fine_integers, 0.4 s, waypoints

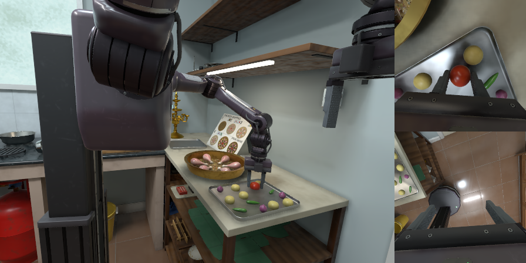R 421 -292 374, 0 0 -100, 0 -100 0, 110. L 528 215 26, 0 0 -100, 94 -34 0, 45. Base. Camera 120 -542 410, 17 97 -19, 99 -16 5
42103,-29163,37351,-31409,1,37,11000,52792,21488,2627,-25741,-17971,30,4485,0,0,0

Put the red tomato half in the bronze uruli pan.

42081,-29227,37344,-31411,2,16,11000,52729,21559,5834,-25797,-17864,-29,4254,-6,22,2
